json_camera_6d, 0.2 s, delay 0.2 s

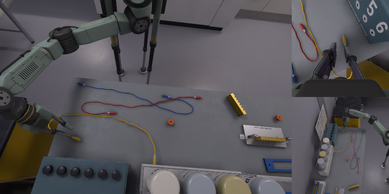R -335 133 592, 35 50 79, -52 81 -28, 22. Base. Camera 697, 7 -41 -91
{"arm": {"position": [-0.335, 0.133, 0.592], "rotation": [0.780, 0.314, -0.541, -0.519, 0.807, -0.281], "gripper": 0.022}, "base": [0.000, 0.000, 0.000]}

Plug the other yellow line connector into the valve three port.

{"arm": {"position": [-0.308, 0.162, 0.579], "rotation": [0.869, 0.157, -0.470, -0.289, 0.931, -0.223], "gripper": 0.022}, "base": [0.000, 0.000, 0.000]}
